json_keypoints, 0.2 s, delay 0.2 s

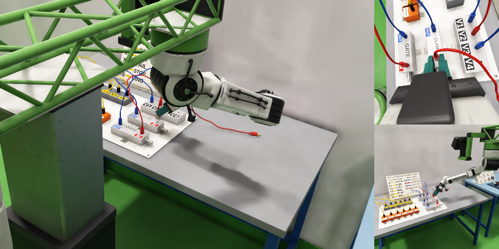R 749 303 949, 0 71 -71, 100 -1 0, 15. Base. Camera -507 -482 1813, 75 39 -53, 51 -86 8
{"arm": {"points": [748.9, 217.8, 1033.8, 731.7, 303.0, 949.3, 766.3, 302.8, 949.1]}, "base": [0.0, 0.0, 0.000]}

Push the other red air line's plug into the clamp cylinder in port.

{"arm": {"points": [748.6, 219.3, 1023.1, 739.5, 304.4, 938.4, 759.5, 304.2, 938.4]}}
